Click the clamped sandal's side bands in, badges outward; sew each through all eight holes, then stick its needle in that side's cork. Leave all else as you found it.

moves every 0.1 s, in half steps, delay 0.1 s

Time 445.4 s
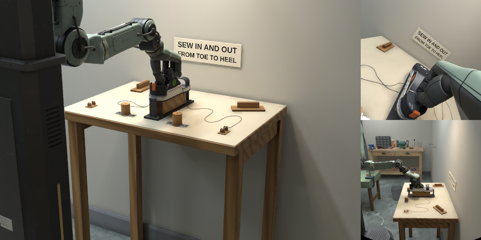C519 R489619689506599510556489582000t519544649i523561650m508553587r486548577e428564582

R505500496
R502500496
hold
hold
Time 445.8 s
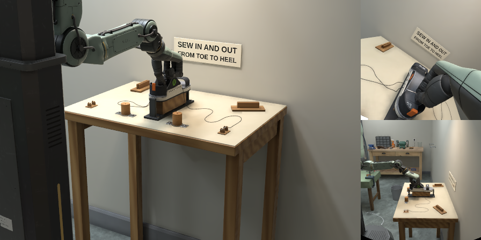C519 R490619688506599511556487582000t519544649i523561650m508553587r486548577e428564582

hold
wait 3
R498498499
R499496497
R497496494
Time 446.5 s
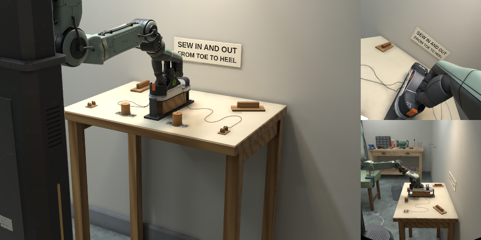C519 R490618688506599511556487582000t519544649i523561650m508553587r486548577e428564582

R496498491
R494500490
R495498493
R498498499
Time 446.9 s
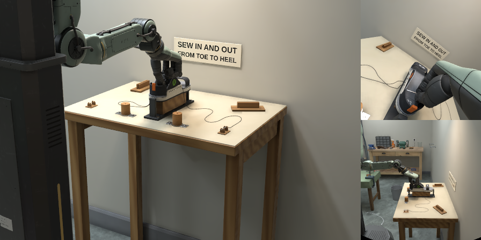C519 R490618686506599511556487582000t519544649i523561650m508553587r486548577e427564580

R503500504
hold
hold
hold
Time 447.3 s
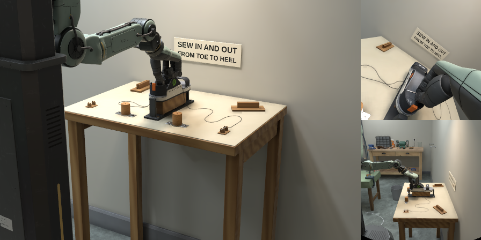C519 R490618686506599511556488582000t519544649i523561650m508553587r486548577e427564580

hold
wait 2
R499500502
hold
R498500504
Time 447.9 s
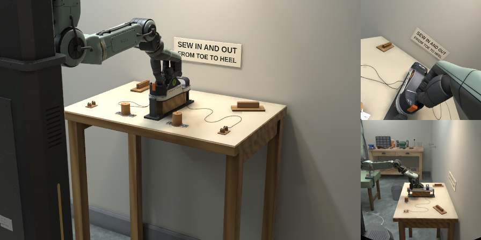C519 R490618686506599511556487582000t519544649i523561650m508553587r486548577e427564580

hold
R497498501
R497498501
R497500501
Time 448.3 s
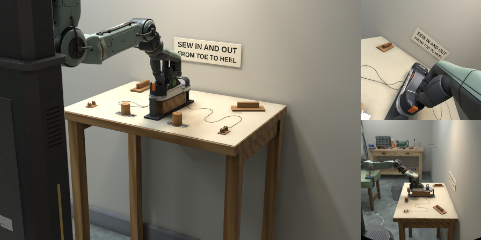C519 R489618687506599511556488582000t519544649i523561650m508553587r486548577e427564580

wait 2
R499500502
hold
R497500501
hold
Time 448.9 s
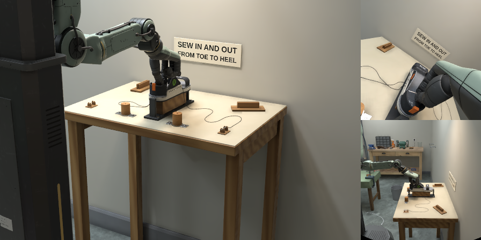C519 R489618687506599511556487582000t519544649i523561650m508553587r486548577e427564580

hold
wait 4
R499500502
hold
hold
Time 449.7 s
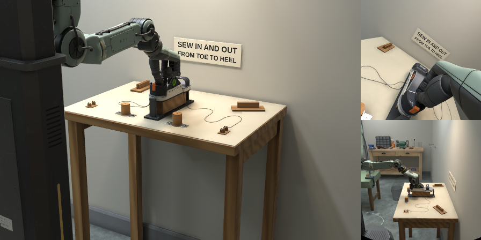C519 R488618687506599511556487582000t519544649i523561650m508553587r486548577e427564580

hold
R497500501
R496500503
hold
hold
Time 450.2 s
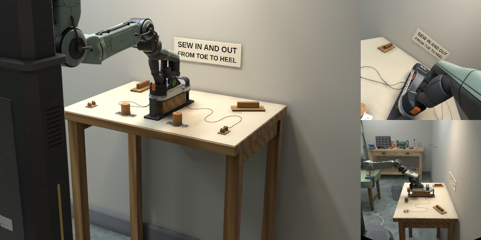C519 R488618687506599511556487582000t519544649i523561650m508553587r486548577e427564580

hold
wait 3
R497502501
R495504502
R495504502499500502500
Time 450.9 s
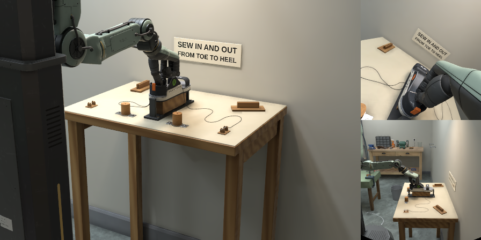C519 R488618688506599511556487582000t519544649i523561650m508553587r486548577e427564580

R494504503
R493502505497500501500
R491502504
R491502504
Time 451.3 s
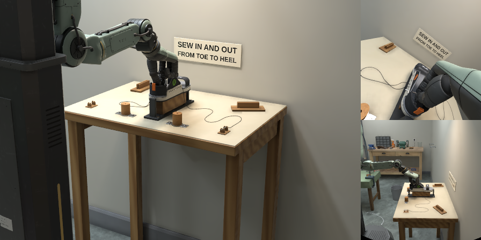C519 R486619688505599510556489582000t519544649i523561650m508553587r486548577e428564580

R492502502499500502500
R496502503
hold
hold
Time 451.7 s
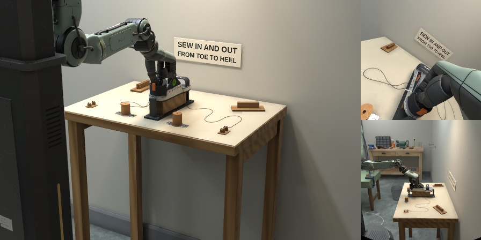C519 R485619689505599509556490582000t519544649i523561650m508553587r486548577e428564581

hold
hold
hold
hold
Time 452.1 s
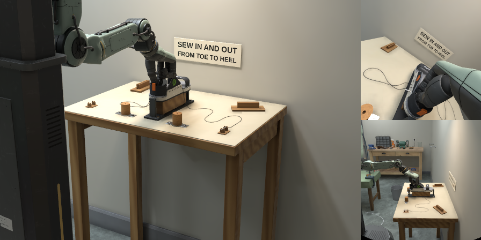C519 R485619689505599509556490582000t519544649i523561650m508553587r486548577e428564581

hold
R497500501498500499500
R495500502
R494500503
R496502503
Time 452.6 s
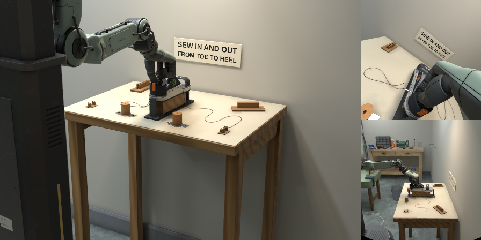C519 R484619689505600508556490582000t519544649i523561650m508553587r486548577e428564581

R499502502
hold
Rt501501500i500501500
Rt500499500
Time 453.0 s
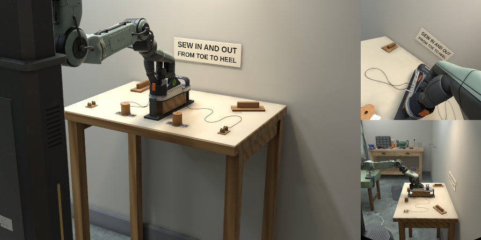C519 R484620690505600508556490582000t519544649i523561650m508553587r486548577e428564581

hold
Rt500499500i499503501
R498500499i499504501
Rt500497500i499507502
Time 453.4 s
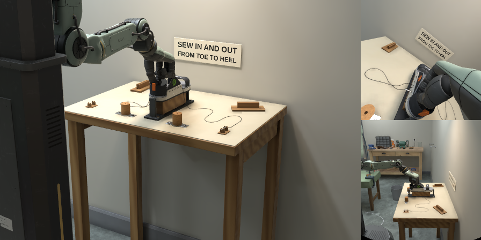C519 R484620690505600508556490582000t519542649i523559649m508553587r486548577e428564581

Rt501495500i499511502m500500501r500500501
Rt501494500i498514501m500500502r500500502
Rt501493500i499506500
Rt501493500i500501498m500500502
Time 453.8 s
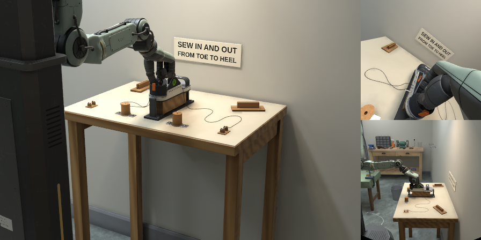C519 R484619690505600508556490582000t519542648i522568652m508553588r486548578e428564581

Rt501492501r500500501
hold
Rt502491502
hold
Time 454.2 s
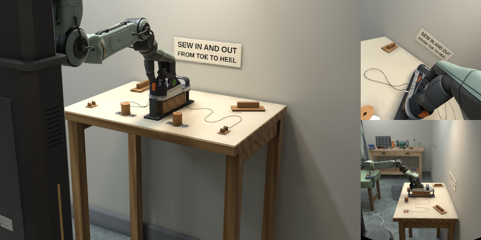C519 R484619690505600508556490582001t519541647i522569650m508553589r486548579e428564581

Rt502491502
hold
Rt502491502
hold
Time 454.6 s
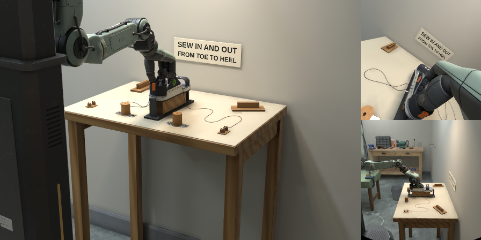C519 R484619690505600508556490582002t519539648i522569650m508553589r486548580e428564581

Rt502491502
hold
hold
hold
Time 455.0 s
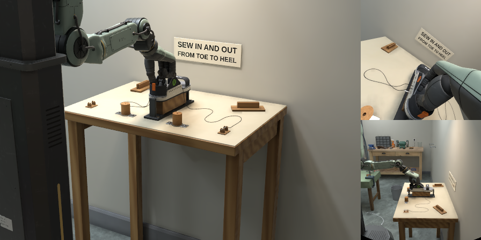C519 R484619690505600508556490582003t519538649i522569650m508553589r486548580e428564581

hold
Rt503492501
R496502495
R496500498
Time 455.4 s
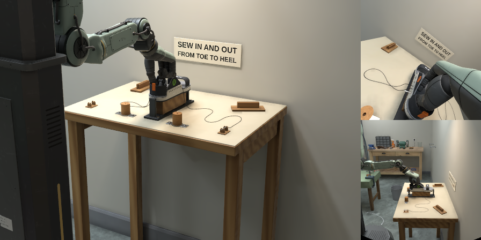C519 R484619690505600508556490582003t519538649i522569650m508553589r486548580e428564581

R498498499
R498498499
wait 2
Rt502495501
Rt502496501
hold
Rt501497501
hold
Rt501498500
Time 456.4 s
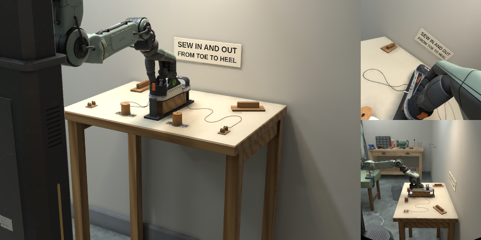C519 R485619690505600508556490582006t520536649i522569650m508553589r486548580e429564582

hold
Rt501499500
hold
hold
hold
hold
Rt501499500
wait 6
Rt500499501
hold
hold
hold
R502484501
R505464503
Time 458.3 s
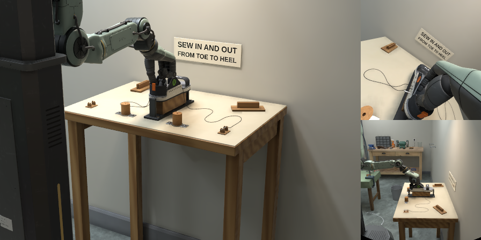C519 R484619690505600508556490582004t519537649i522569650m508553589r486548580e428564582

R504444505498500499500t500501500
R494434506497500496500t500502499
R476450514491502488500t500503499
R462476520487504479500t500504499
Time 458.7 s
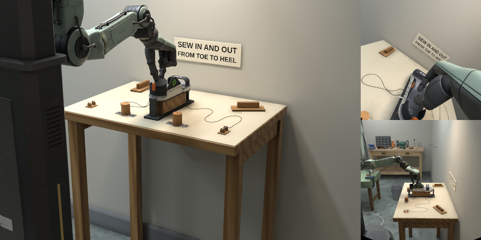C519 R484608691506600508556490582004t520538649i522569650m508553589r486548580e429564583

R463496521484502475500t500503500
R473512512483502472500t500501500i500503500
R481520506481502472500
R482520504483504472500
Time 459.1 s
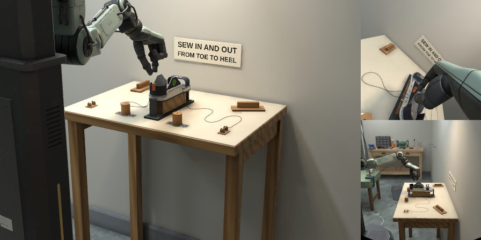C519 R478606694525597496556489582001t520541649i522570650m508553589r486548580e431564586

R485522503483504472500
R486524501482502474500
R485524503482502474500
R485524503483502472500
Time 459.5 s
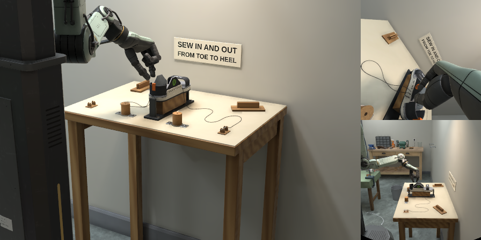C519 R476610694542589484556488582002t520541649i522572650m508553589r486548580e432564590

R487526502483502472500
R488522500486502476500
R493512501492502486500
hold
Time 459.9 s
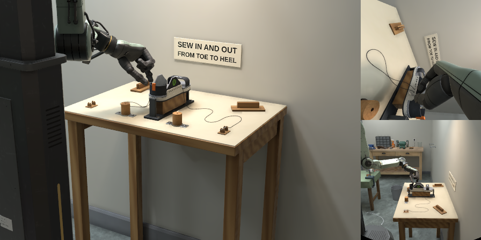C519 R473615694559576473555486583002t520541649i522572650m508553589r486548580e431564597

hold
hold
hold
hold
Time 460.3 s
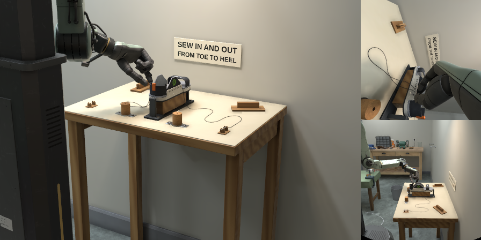C519 R473615694562573471555486583002t520541649i522572650m508553589r486548580e431564598

hold
R500510500492498493500
R501520498487498486500
R502524501486498483500
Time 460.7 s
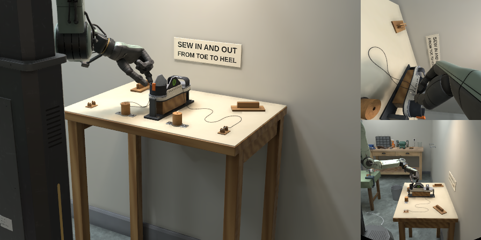C519 R473616694564571470554487583002t520541649i522572650m508553589r486548580e431564599

R502526501485498485500
R503524499484498484500
R503522499485498485500
R501514498493498492500
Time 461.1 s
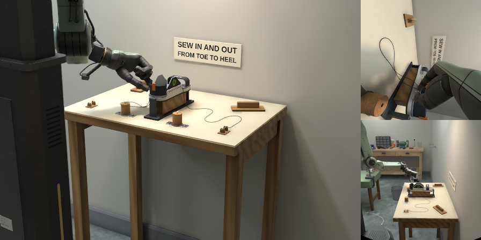C519 R474621693572558463551490585002t520541649i522572650m508553589r486548580e429563605

hold
R500500500500500500500
hold
hold
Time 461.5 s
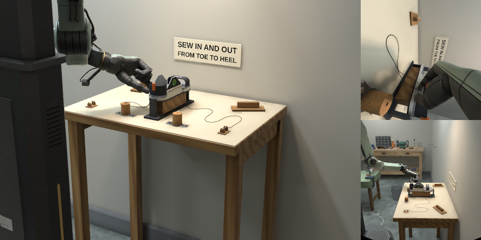C519 R474623693575554462550490586002t520541649i522572650m508553589r486548580e429562607

hold
hold
R501498498
hold
hold
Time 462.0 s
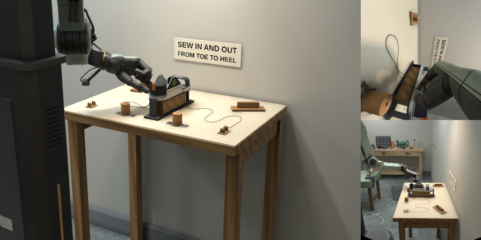C519 R474623693575554462550490586002t520541649i522572650m508553589r486548580e429563607

Rt500502500
Rt500505500i500497500
hold
Rt500505500i500496500
Rt500504500i500496500
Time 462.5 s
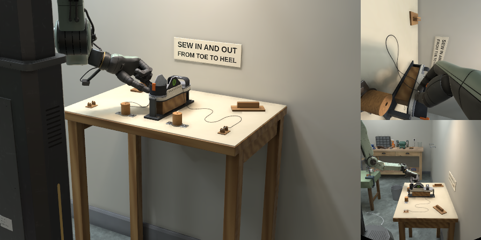C519 R474623693575554462550491586000t520545649i522569650m508553589r486548580e429563607

Rt499500500
Ri501496500
Ri501496500
R500500500t500499500i500496500
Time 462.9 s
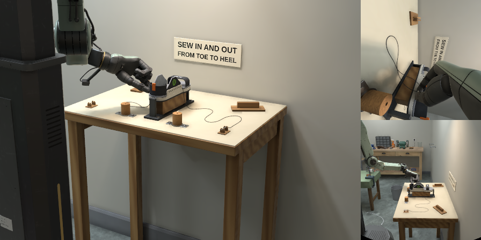C519 R474623693575554462550490586000t519545649i522566650m508553589r486548580e429563607

Rt501504499i500498499
Rt501508498i501495498m500500497r500500497
Rm500500496r500500496
hold
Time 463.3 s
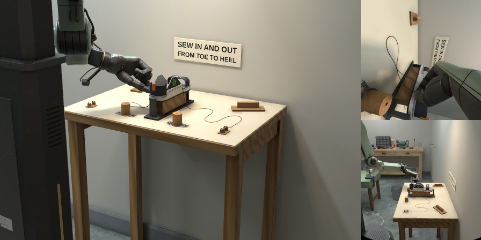C519 R474623693575554462550490586000t519545649i522564650m508553589r486548579e429563607

Rm500500496r500500497
Rm500500496r500500497
Rr500501497
Rm500500497
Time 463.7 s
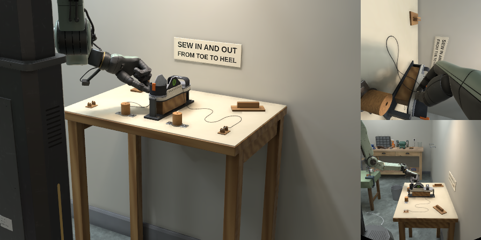C519 R474623693575554462550491586000t519546649i523564650m508553583r486548574e429563607

hold
R500502500r500501498
R501502503
R501502503
hold
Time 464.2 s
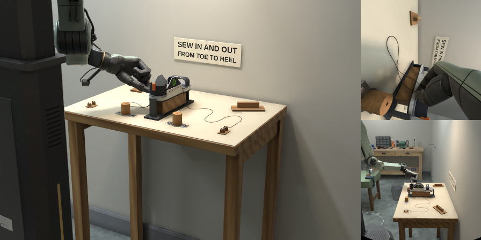C519 R474623693575554462550491586000t519546649i523564650m508553581r486550571e429562607

hold
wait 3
R491502504
R481504510
R475504512
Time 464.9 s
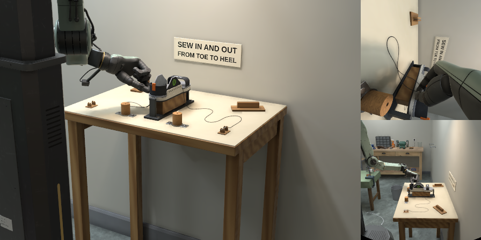C519 R474623693575554462551490586000t519546649i523564650m508553581r486550571e429562607

R470500513501500503500
R460482515507498513500
R452462517512496520500
R455456516513496523500
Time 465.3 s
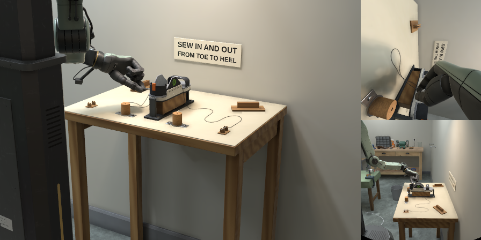C519 R466622697573558464550491586000t519546649i523564650m508553581r486550571e427562609

R463460514512496520500
R479478509
R494494503501500503500
R499500502
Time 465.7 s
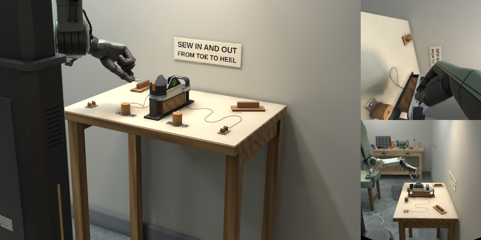C519 R458615700565570471549490587000t519546649i523564650m508553580r486550571e427563605

hold
hold
R476490507505498507500
R448478519510496515500
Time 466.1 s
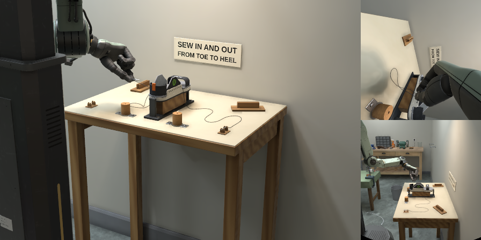C519 R458615700565570471549491587000t519546649i523564650m508553580r486550571e427563606

R430470528510496519500
R420466534512496520500
R414466535511498517500
R412466536507498516500
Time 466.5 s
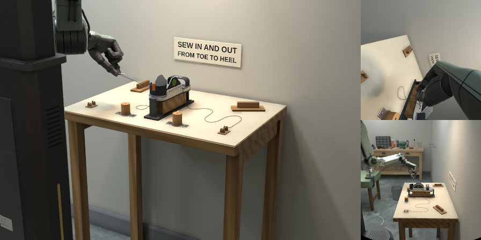C519 R443609705556580479547490587000t519546649i523564650m508553580r486550571e425562607

R412468536505498512500
R412468536504498509500
R412468536505498507500
R412466536505500507500
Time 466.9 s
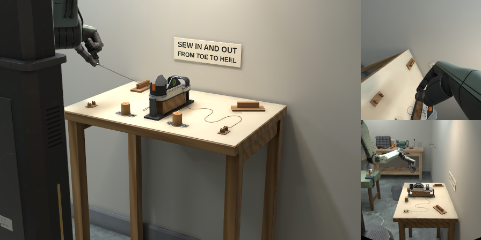C519 R425603712550585483547490588000t519546649i523564650m508553580r486550571e419560616

R412466536502500508500
R411466538502498508500
R411468538503498506500
R411468538503498506500
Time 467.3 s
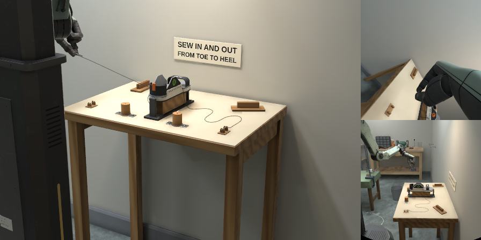C519 R405596720545588486547490588000t519546649i523564650m508553580r486550571e409554626

R412468536503500506500
R414468535503500506500
R432472529
R449480522503498504500
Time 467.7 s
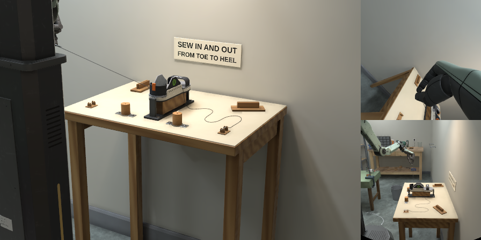C519 R383588729541590489547490588000t519546649i523564650m508553580r486550571e397545637

R465486515
R474490511
R486496504
R496498503
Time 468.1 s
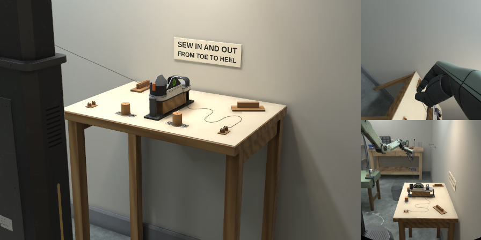C519 R374585733540591490546489588000t519546649i523564650m508553580r486550571e391539641

hold
hold
R501500498
hold
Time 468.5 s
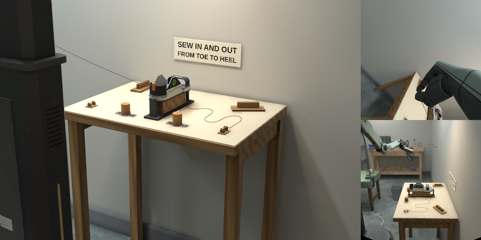C519 R373584733540591490546490588000t519546649i523564650m508553580r486550571e391539642

hold
hold
hold
hold
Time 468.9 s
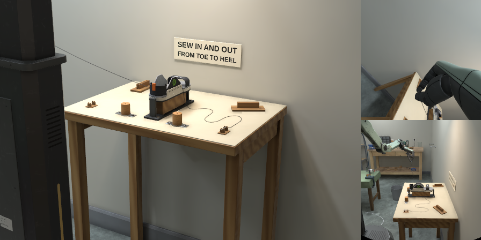C519 R373585733540591490546490588000t519546649i523564650m508553580r486550571e391539642

hold
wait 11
R496498503
R491496504
hold
